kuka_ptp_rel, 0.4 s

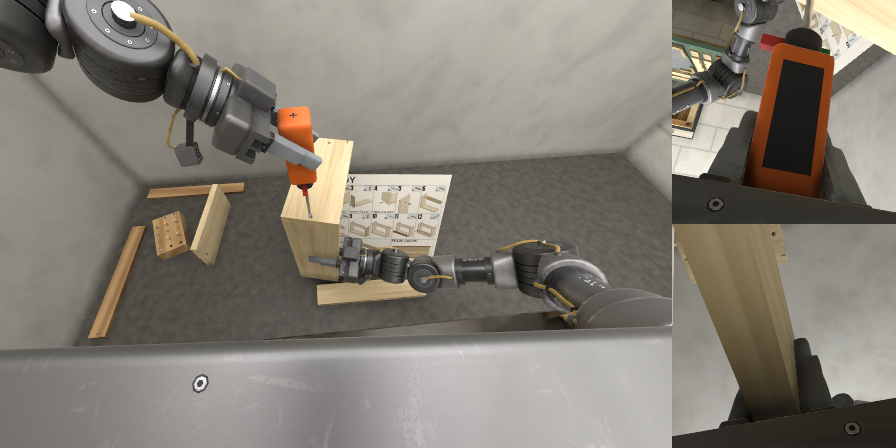R joints 40 30 -101 96 19 17 42, 394 46 166, 18 98 0, -98 18 0, 18. L joints 111 40 -85 134 -43 9 115, 396 26 522, 7 -76 -65, 100 10 -1, 42. Torso joints 863. Base. Camera 117 -3 764, 53 -2 -85, -3 -100 0

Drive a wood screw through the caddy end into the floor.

R: GRIP(0.2)
L: PTP_REL {A1 -0.10, A2 -0.13, A3 -0.04, A4 0.09, A5 0.01, A6 -0.24, A7 0.05}
L: GRIP(31.8)
